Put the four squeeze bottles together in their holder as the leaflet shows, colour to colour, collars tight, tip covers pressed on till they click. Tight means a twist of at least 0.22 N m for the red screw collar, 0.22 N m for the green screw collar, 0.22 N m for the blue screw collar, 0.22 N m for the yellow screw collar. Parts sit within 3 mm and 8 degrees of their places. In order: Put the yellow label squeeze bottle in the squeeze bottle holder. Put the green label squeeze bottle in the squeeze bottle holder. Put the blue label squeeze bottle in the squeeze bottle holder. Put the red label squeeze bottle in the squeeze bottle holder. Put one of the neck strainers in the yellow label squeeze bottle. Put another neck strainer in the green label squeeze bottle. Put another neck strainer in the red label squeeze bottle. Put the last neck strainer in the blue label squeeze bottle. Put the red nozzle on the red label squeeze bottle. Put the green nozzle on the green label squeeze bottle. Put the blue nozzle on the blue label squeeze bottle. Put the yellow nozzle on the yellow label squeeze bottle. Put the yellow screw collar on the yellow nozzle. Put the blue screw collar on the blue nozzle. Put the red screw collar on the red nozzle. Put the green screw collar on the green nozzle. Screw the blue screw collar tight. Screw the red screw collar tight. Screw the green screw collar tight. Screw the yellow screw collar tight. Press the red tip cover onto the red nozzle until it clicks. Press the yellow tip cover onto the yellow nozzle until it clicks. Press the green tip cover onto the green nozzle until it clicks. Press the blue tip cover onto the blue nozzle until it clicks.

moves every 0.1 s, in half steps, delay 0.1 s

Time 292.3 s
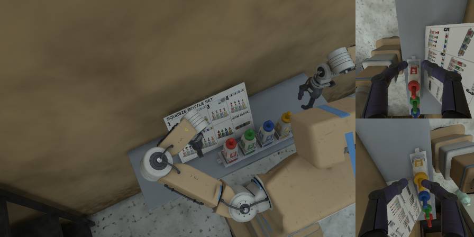C563 R601808416484599498515500401026t500478646i500521647e664729418 L480807365500600500461500592026t500522646i500479646e454721321

R581494537504502476500e514462481
R560496527503500484500e511480487
R542498520503500490500e509482489
R523500510501500494500e503488494
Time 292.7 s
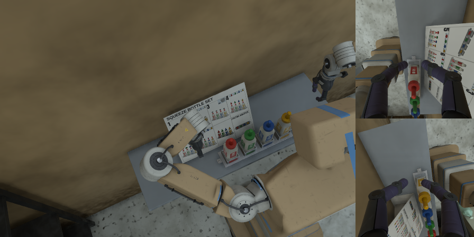C563 R617807423498600500514500401026t500478646i500521647e667721414 L480807365500600500461500592026t500522646i500479646e454721321

hold
hold
hold
hold
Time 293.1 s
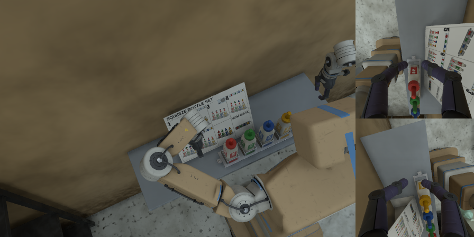C563 R618807424500600500514500401026t500478646i500521647e668720413 L480807365500600500461500592026t500522646i500479646e454721321

hold
hold
hold
hold
